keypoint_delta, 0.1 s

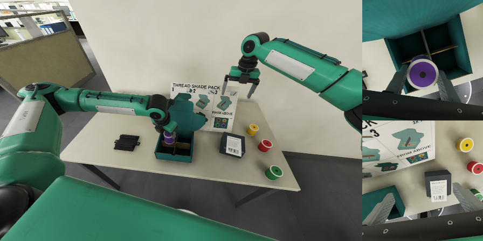R 267 335 501, 0 100 0, 97 0 -24, 110. L -62 488 375, 12 98 17, 82 0 -57, 54. Base. Head 14 46. Camera 648, 0 72 69, 100 0 0

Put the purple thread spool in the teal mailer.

R501500500499501500499501500 L541506479491501504509501495 B500500500
